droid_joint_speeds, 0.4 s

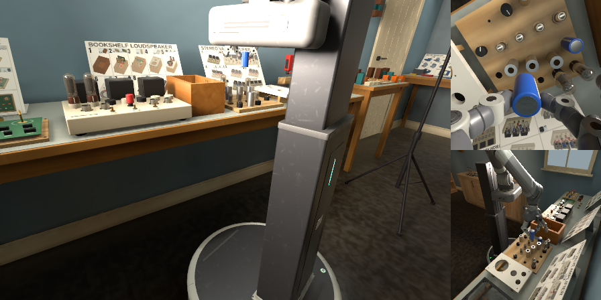R joints 85 39 49 107 -53 58 -78, 423 -384 1058, 2 -1 -100, 70 71 1, 28, tips 0 -27 175, 30 95 176, 0 25 177, -30 94 176. Torso joints 886. Base. Camera -289 625 1086, 57 -71 -41, -77 -64 4

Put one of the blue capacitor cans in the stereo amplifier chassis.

[-0.14, -0.15, 0.24, 0.39, -0.05, -0.14, -0.10, 0.91, 0.000, 0.000, 0.000, 0.000, 0.000, 0.000, 0.000, 0.000, 0.000, 0.000, 0.000, 0.000, -0.003, 0.000, 0.000, 0.000]
